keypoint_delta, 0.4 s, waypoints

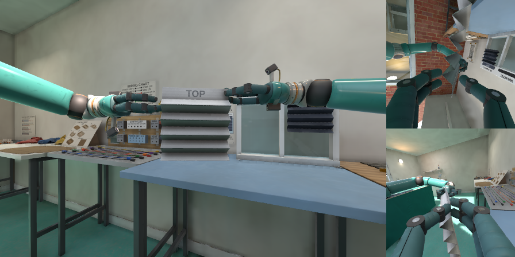R 99 -95 403, -100 -1 7, 7 8 99, 0, tips 0 -6 143, 12 5 146, -12 5 146. L -101 -59 387, 99 1 -16, 16 7 98, 32, tips 0 25 146, 12 -24 146, -12 -24 147. Base. Head 0 0. Camera 984, 0 0 100, 100 0 0

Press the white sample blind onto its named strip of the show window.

R500500500t500529481i500475485m500476486 L489554486499497501502494510t500500500i500500500m500500500 B500500500
